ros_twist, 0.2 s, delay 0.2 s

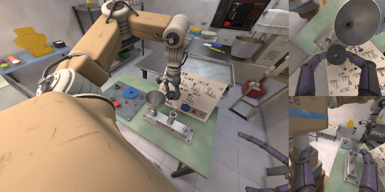R 349 -72 1096, -50 85 -14, 84 52 16, 126, tips 0 -74 146, 0 74 147. L 409 277 1054, 9 -9 -99, 23 97 -7, 48, tips 0 32 146, 0 -32 146. Base. Head 54 47. Camera 66 65 1438, 41 55 -73, 80 -59 0

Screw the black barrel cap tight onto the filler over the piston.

right_twist: {linear: {x: -0.002, y: -0.002, z: 0.000}, angular: {x: 0.00, y: 0.00, z: 0.00}}
right_gripper: {position: 0.126}
right_thumb: {thumb_x: 0.000, thumb_y: 0.000, thumb_z: 0.000}
right_index: {index_x: 0.000, index_y: 0.000, index_z: 0.000}
left_twist: {linear: {x: -0.002, y: -0.066, z: -0.088}, angular: {x: 0.06, y: 0.10, z: 0.14}}
left_gripper: {position: 0.033}
left_thumb: {thumb_x: 0.000, thumb_y: 0.000, thumb_z: 0.000}
left_index: {index_x: 0.000, index_y: 0.000, index_z: 0.000}
cmd_vel: {linear: {x: 0.000, y: 0.000}, angular: {z: 0.00}}
head: {pan: 0.00, tilt: 0.00}
